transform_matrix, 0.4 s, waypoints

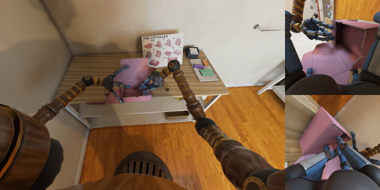R 664 65 902, -15 63 -76, -18 74 65, 0, tips 0 28 160, 24 5 188, -1 37 190, -34 4 189. L 651 210 932, 24 -92 -31, -74 3 -67, 195, tips 0 137 158, 138 0 162, 0 -138 162, -137 0 162. Base. Head 8 55. Camera 108 13 1608, 57 8 -82, 14 -99 0
right matrix: -0.973 -0.176 -0.147 0.664 -0.230 0.743 0.628 0.065 -0.001 0.645 -0.764 0.902; gripper: 0.000; thumb: 0.000 0.028 0.160; index: 0.024 0.005 0.188; middle: -0.001 0.037 0.190; ring: -0.034 0.004 0.189
left matrix: -0.628 -0.738 0.245 0.651 -0.391 0.028 -0.920 0.210 0.672 -0.674 -0.307 0.932; gripper: 0.195; thumb: 0.000 0.137 0.158; index: 0.138 0.000 0.162; middle: 0.000 -0.138 0.162; ring: -0.137 0.000 0.162
base: 0.000 0.000 0.000
head: 0.140 0.959

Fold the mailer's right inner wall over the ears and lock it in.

right matrix: -0.974 -0.174 -0.148 0.663 -0.229 0.745 0.627 0.065 0.002 0.644 -0.765 0.902; thumb: 0.000 0.029 0.159; index: 0.032 0.005 0.189; middle: -0.001 0.033 0.190; ring: -0.033 0.000 0.189
left matrix: -0.630 -0.736 0.247 0.647 -0.393 0.028 -0.919 0.222 0.670 -0.676 -0.307 0.932; thumb: 0.000 0.136 0.160; index: 0.138 0.000 0.161; middle: 0.000 -0.140 0.160; ring: -0.139 0.000 0.161
head: 0.143 0.959
